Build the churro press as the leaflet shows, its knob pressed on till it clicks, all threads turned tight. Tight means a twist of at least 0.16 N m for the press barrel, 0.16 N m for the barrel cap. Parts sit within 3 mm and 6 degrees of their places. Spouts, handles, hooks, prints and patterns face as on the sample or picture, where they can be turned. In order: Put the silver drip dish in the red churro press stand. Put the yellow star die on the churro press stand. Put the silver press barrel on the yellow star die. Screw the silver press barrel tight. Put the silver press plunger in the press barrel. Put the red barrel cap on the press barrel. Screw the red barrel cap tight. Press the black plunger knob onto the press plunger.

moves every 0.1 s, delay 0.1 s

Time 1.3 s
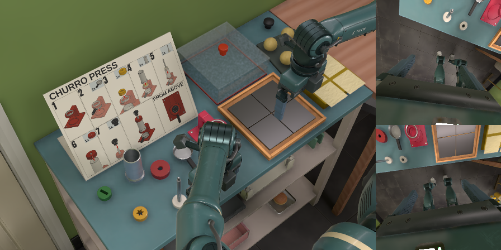C555 R565740435500600500573500569110e632695468 L514751381500600501574500568110e504675308

hold
B500499503
B502497510
B504495521
B505492532
B507489541
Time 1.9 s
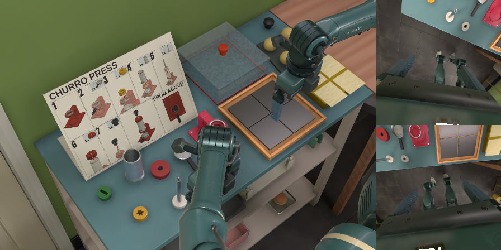C555 R562740434500600500570500572110e628695469 L513751378500600501571500571110e506675306

B509487550
B510485558
B511484564
B512482569
B513481574
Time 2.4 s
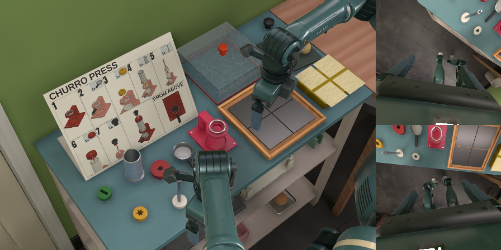C555 R546740429500600500553500585110e606695477 L511751363499600501554500584110e518675292

B514481577
B514481579
B514480578
B513480577
B513482574
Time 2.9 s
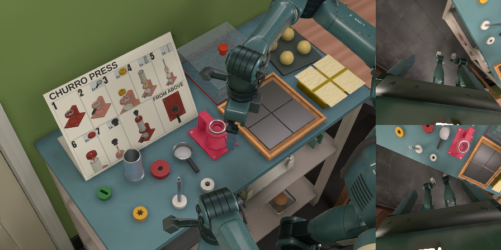C555 R527740416500600500525500597110e570695480 L513751343499600501527500596110e541675278

B512483569
B511484564
B510485557
B509487549
B507490540
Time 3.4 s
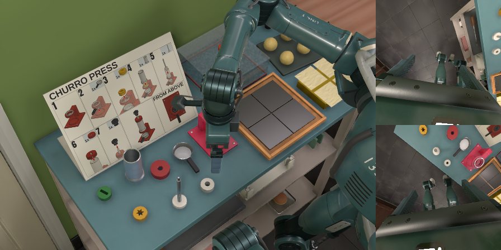C555 R515740402500600500501500600110e540695474 L519751328499600500502500600110e563675271

B505492531
B503495521
B501497511
hold
hold
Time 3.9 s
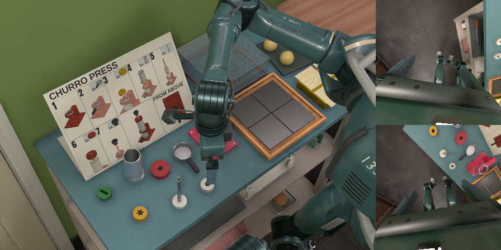C555 R512740396500600500492500600110e528695469 L522751322499600500493500600110e572675270

hold
hold
R499511507500501500460
R497523514500503500460
R496533521500510500460
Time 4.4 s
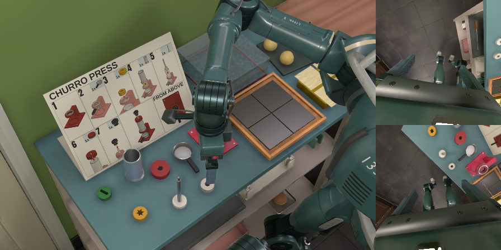C555 R511743398500600500493500600105e529696470 L522751322499600500493500600110e572675270

R496539525500517500460
R496542526500522500460
R496542526500526500460
R495543527500528500466
R495543527500529500500e511517519
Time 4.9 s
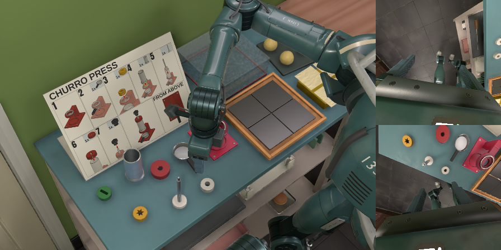C555 R509765412500600500532500595060e532707482 L522751322499600500493500600110e572675270

R495543527500529500500e511516517
R496543527500529500500e512517516
R496542526500527500500
R495540524500523500500
R497535518500517500500
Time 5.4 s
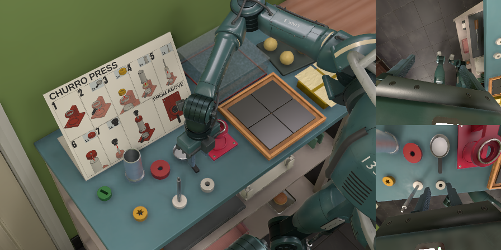C555 R506789426500600499576500565039e539717491 L522751322499600500493500600110e572675270

R498528512500512500500
R499516506500506501500
hold
hold
R500499500
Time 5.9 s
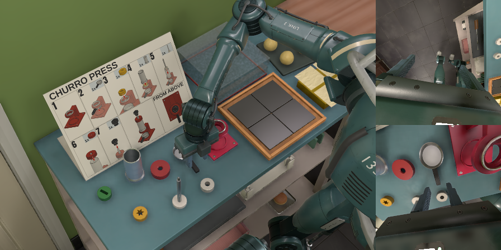C555 R505799431500600499585501553039e541722493 L522751322499600500493500600110e572675270

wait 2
R499509501
R498518501
R498522501500500499500
R498522501
R499519501
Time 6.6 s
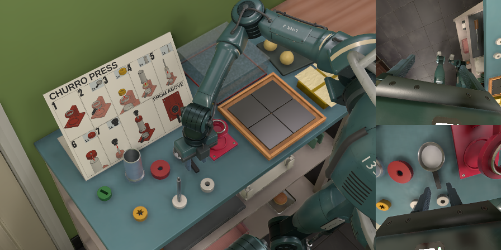C555 R505805431500600499585500553039e541725492 L522751322499600500493500600110e572675270

R500514501
R500507500
hold
hold
R500500500500500500461
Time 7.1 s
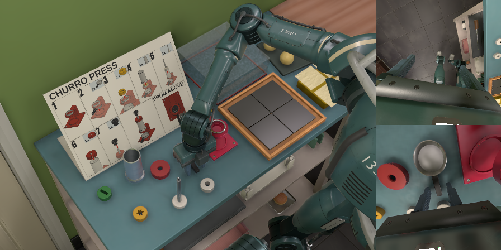C555 R504811431500600499585500553039e540728491 L522751322499600500493500600110e572675270

hold
hold
hold
hold
hold
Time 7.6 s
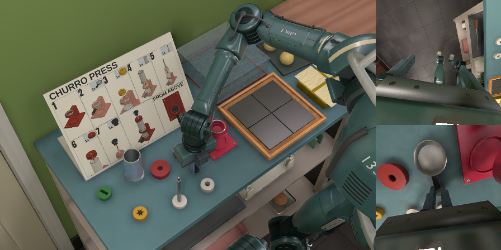C555 R504811431500600499585500553013e540728491 L522751322499600500493500600110e572675270

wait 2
R503489499
R509479498500499500500
R524482499501496500500e507488511
R539490503501493500500e512491515
R544497514500494500500
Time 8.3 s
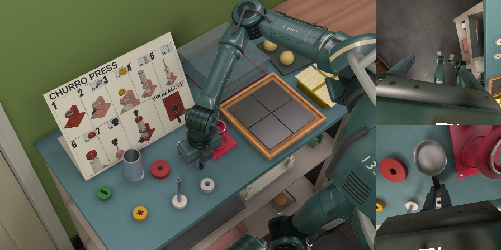C555 R510805431500600500583500555012e542725494 L522751322499600500493500600110e572675270

R541502524500496500500
R534504525
R525503521
R513502512
hold
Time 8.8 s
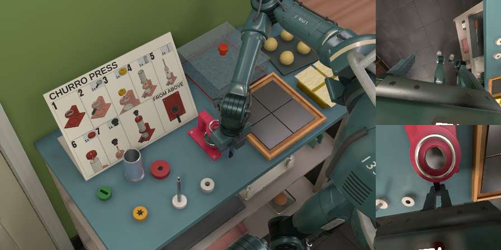C555 R529806441500600500579500561012e556723506 L522751323499600500493500600110e572675270

R500500500
hold
R500500500
R500504500
R500509500
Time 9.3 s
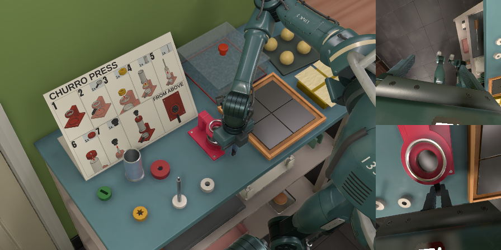C555 R530806442500600500579500561012e557723507 L522751322499600500493500600110e572675270

R500509500
R500506500
R500504500
hold
hold
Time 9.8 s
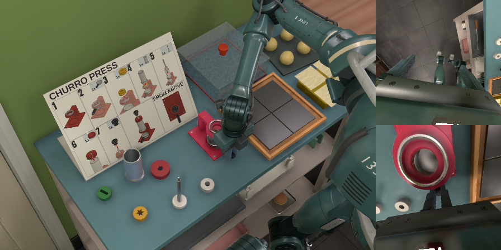C555 R531810442500600500579500561012e556725506 L522751322499600500493500600110e572675270

hold
R500500500500500500516
hold
hold
hold
hold
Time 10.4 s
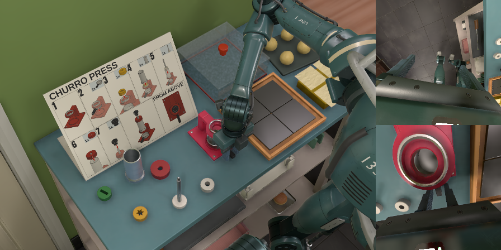C555 R531810442500600500579500561028e556725506 L522751322499600500493500600110e572675270

hold
R500487500500500500532
R500473500
R497462499500498500500
R492457497500496500500e501483502
R480460492500495500500e491483496
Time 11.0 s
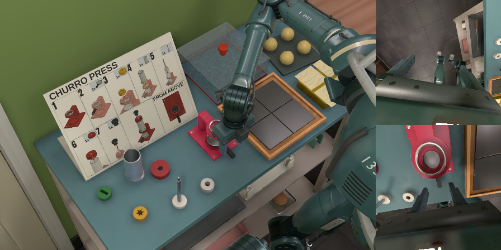C555 R530797442500600500578500563055e558721508 L522751322499600500493500600110e572675270

R468469488500494500500e480487487
R459485485500494499500
R455498483500494500500
R454506481500493500500
R454510479500492500500
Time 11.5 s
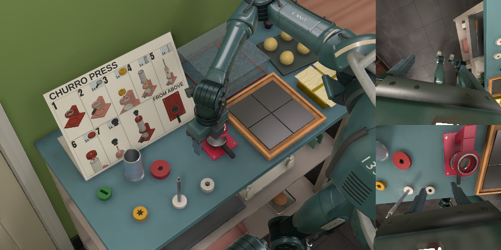C555 R510787434500600500570500571060e548716500 L522751322499600500493500600110e572675270

R456511477500492501500
R459511474500493501500
R461511470500493501500
R463512467500493501500
R465511464500493501500
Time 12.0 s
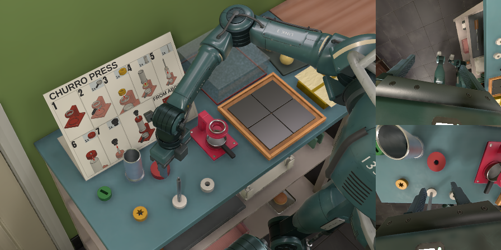C555 R487792420501600500560500580060e532720481 L522751322499600500493500600110e572675270

R468511462500494501500
R470512462500494501500
R471513464500495501500
R477514472500496501500
R484514480500497501500
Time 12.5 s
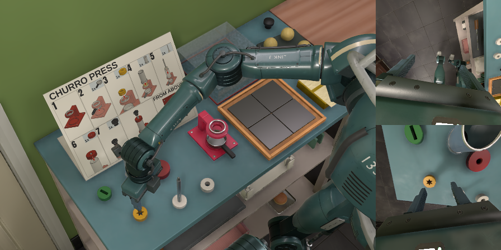C555 R470798400501600499551500586060e523726454 L522751322499600500493500600110e572675270

R492510490
hold
hold
hold
R500511500
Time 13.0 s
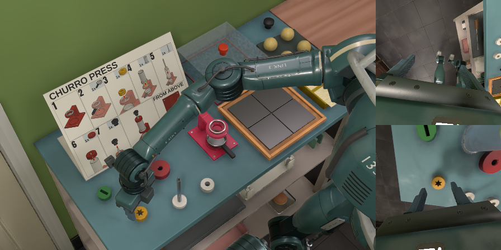C555 R467802396500600499549501587060e522729444 L522751323499600500493500600110e572675270

R500520500
R501521500
R500516500
R500510500
hold
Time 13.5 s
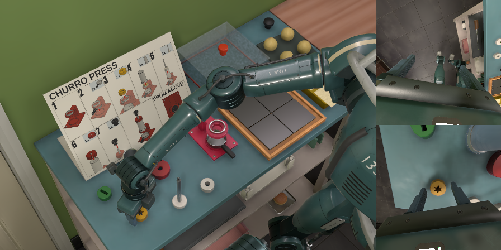C555 R467810396500600499549500587060e523733442 L522751322499600500493500600110e572675270

hold
hold
R500500500500500500460
R500500500500500500460
R500500500500500500460
R500500500500500500460
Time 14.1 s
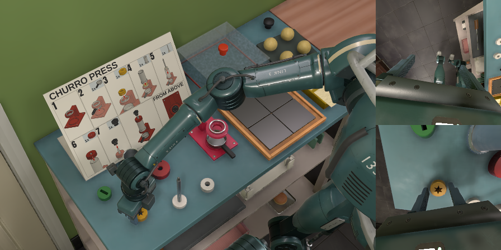C555 R467811396500600499549501587044e523734441 L522751322499600500493500600110e572675270

R500500500500500500461
hold
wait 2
R503490504
R508480509500499500500
R516476519500497500500
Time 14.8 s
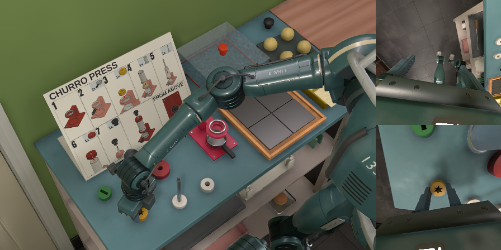C555 R468809396500600500549501587037e523733443 L522751322499600500493500600110e572675270

R524478527500496499500e504480549
R529479533500495499500e508480552
R532481536500493499500e513483552
R533482537500492499500
R533482537500492499500
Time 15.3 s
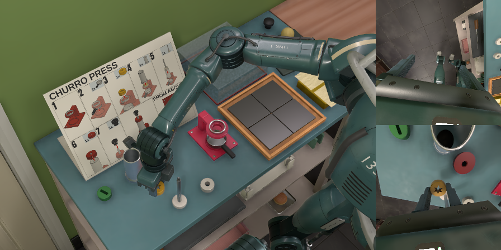C555 R481797411499600499541501591037e526723469 L522751322499600500493500600110e572675270

R533483537500491499500
R533483537500491499500
R533483537501492499500
R532483537501492499500
R533483537500491499500
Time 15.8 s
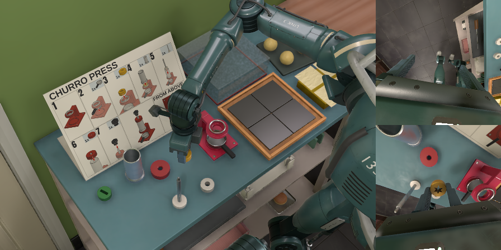C555 R499788431499600500526501597037e540716493 L522751322499600500493500600110e572675270

R533483537500492500500
R532486537500493500500
R530491535500494499500
R523503526501496499500
R514513516501497500500
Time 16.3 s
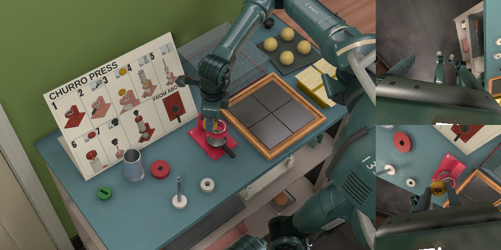C555 R517780451499600499512501599037e563714510 L522751322499600500493500600110e572675270

R506512507
hold
hold
R500500500
R500501500
R500507500
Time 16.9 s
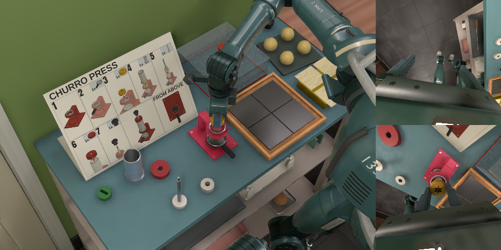C555 R521784455499600500509500600037e568715513 L522751322499600500493500600110e572675270

R501513500
R500514500
R500512500
R500509500
R500507499
